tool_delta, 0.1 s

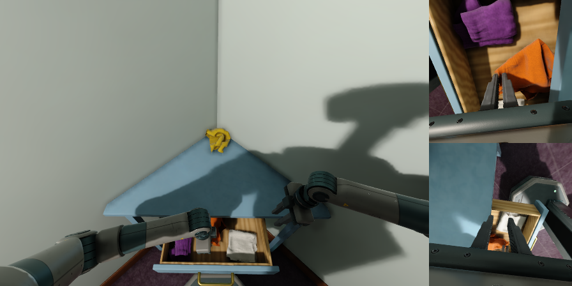R 241 724 250, -24 97 0, -2 0 -100, 34. L -26 864 196, 10 100 0, -2 0 100, 9. Base. Head 0 49. Camera 1596, 0 75 66, 100 0 0

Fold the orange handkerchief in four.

R500500500 L501477505499500490496 B500500500
